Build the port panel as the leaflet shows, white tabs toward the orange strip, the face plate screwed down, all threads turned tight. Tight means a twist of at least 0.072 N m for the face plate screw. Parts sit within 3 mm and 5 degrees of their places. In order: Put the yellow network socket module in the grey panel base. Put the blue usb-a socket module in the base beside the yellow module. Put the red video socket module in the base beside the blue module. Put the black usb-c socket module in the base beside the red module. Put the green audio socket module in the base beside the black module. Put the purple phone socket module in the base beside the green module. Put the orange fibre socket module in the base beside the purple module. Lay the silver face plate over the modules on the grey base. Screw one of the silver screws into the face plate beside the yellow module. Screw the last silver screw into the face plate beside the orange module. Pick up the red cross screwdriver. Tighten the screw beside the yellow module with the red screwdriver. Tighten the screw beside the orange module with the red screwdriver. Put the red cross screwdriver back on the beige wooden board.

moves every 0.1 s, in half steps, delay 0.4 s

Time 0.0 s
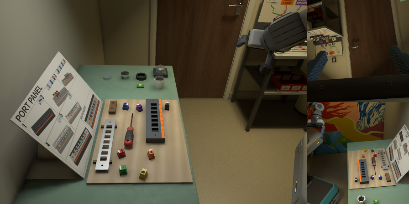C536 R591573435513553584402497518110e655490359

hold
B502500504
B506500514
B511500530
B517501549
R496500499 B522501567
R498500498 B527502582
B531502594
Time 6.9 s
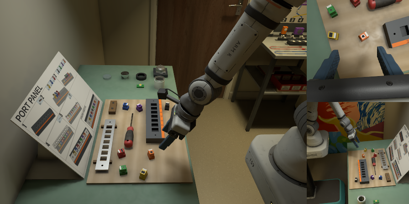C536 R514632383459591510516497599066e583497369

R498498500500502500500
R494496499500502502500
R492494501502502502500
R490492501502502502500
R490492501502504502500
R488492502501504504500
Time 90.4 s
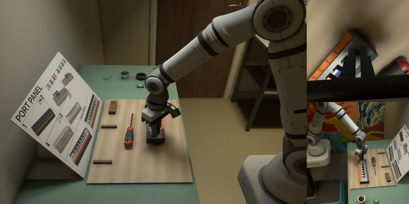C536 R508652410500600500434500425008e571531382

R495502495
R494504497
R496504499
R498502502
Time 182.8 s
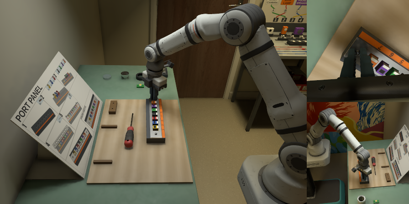C536 R506653465500600499560500420007e564547411

R500500500502566500500
hold
R500500500500504500500
hold
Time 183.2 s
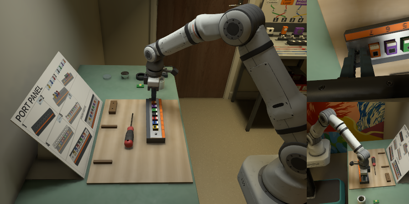C536 R506653465500600499483500401007e564547411

hold
R500500500500500500510
R500500500500500500507
hold
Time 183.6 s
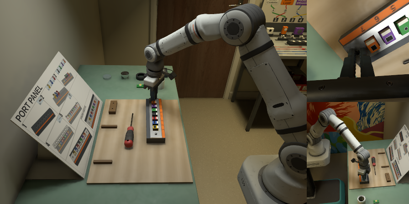C536 R506653465500600500455500411007e564547411

hold
R502500500500492500500
R502500500500454500500
R500498500500414500500
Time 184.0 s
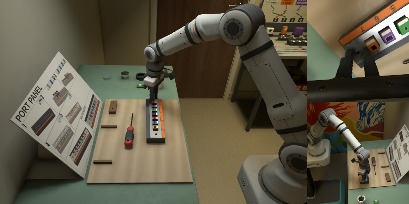C536 R506653465500600500455500411017e564547411

R500498500500394500500
R500500500498390500500
R500500500498388502500
R500500500498388502500
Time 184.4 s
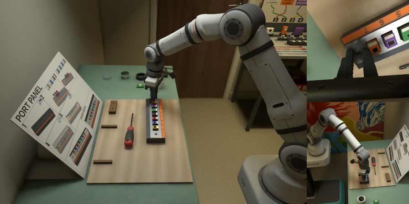C536 R506653465500600500476500403014e564547411

R500500500500390500500
R500500500500390500500
R500500500500388500500
R502498500498388500500
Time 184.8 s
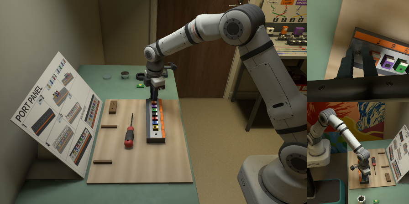C536 R506653465500600499553500415014e564547411

R500498500498388500500
R500500500500390502500
R500500500500390502500
R500500500500388500500
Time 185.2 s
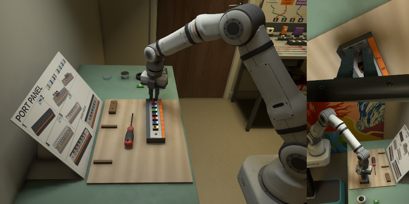C536 R506653465500600500598500480014e564547411

R500500500500388500500
R500500498498388500500
R502498500498390500500
R500500500500390500500
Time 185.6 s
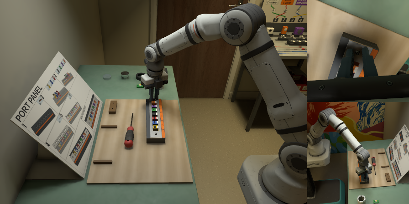C536 R506653465500600500582500557014e564546411

R500500500500388500500
R500500500500392500500
R500500500500418500500
R500500500500446500500
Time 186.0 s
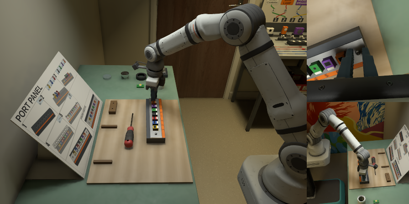C536 R506653465500600499515501599014e564547411

R500498500500462500500
R500500500500464500500
R500500500500464502500
R500500500500464502500
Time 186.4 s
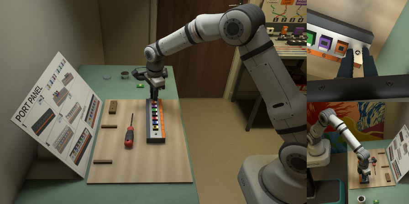C536 R506653465500600500449500586014e564547411

R502498500500464500500
R500500500500464500500
R500500500500464500500
R500500500500464500500
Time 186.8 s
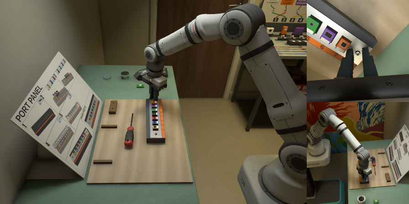C536 R506653465500600500428500570014e564547411

R500500500500462500500
R500500500498458500500
R500500500498434500500
R500500500500406500500
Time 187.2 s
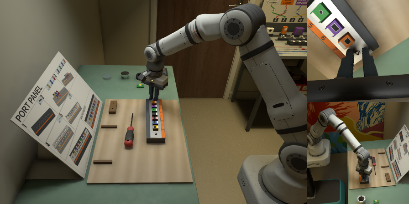C536 R506653465500600500412500548014e564547411

R500498500500392500500
R500498500500396500500
R500500500500434502500
hold
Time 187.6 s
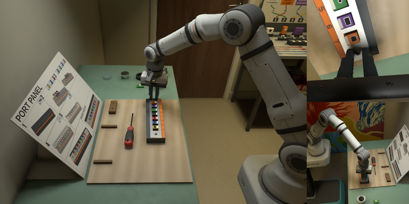C536 R506653465500600499400500508014e564547411

R502500500500496500500
R500500500500500500486
hold
hold
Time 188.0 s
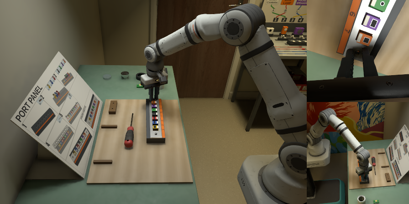C536 R506653465500600500413500451014e564547411

hold
R500498500500508500500
R500500500500546500500
R500500500500586500500
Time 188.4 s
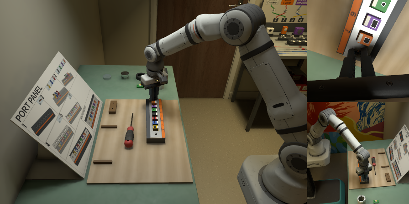C536 R506653465500600500413500451009e564547411

R500500500500606498500
R500500500500610498500
R500500500500612500500
R500500500500606500500
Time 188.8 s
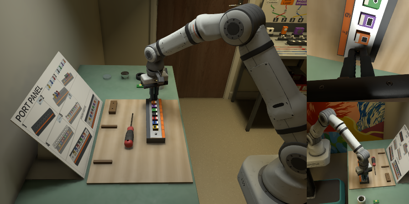C536 R506653465499600500404499471008e564547411

R500500500500580500500
R500500500500554500500
R500500500500540500500
R500500500500536498500
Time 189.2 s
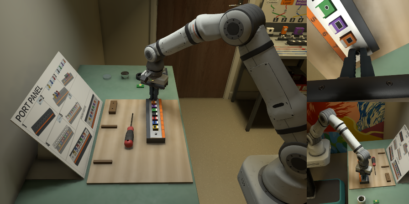C536 R506653465500600500413500549008e564547411

R500500500500536498500
R500500500500538500500
R500500500500538500500
R500500500500536500500
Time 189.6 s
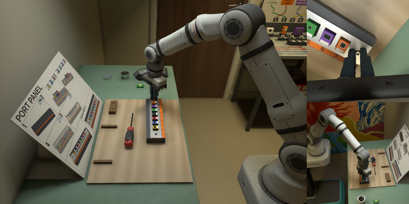C536 R506653465500600499439500579008e564547411

R500500500500536500500
R500500500500536500500
R500500500502536500500
R500500500502542500500
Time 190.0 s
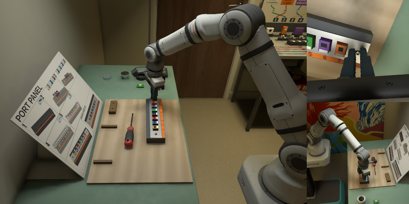C536 R506653465500600499463501593008e564547411

R500500500500566500500
R500500500500594500500
R500500500500608500500
R500500500500610500500
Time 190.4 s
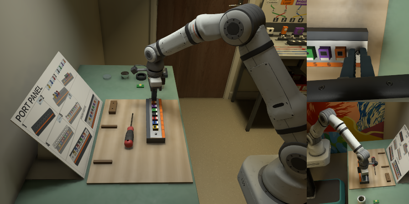C536 R506653465500600500489500599008e564547411

R500500500500610498500
R500500500500612498500
R500500500500612500500
R500500500502612500500
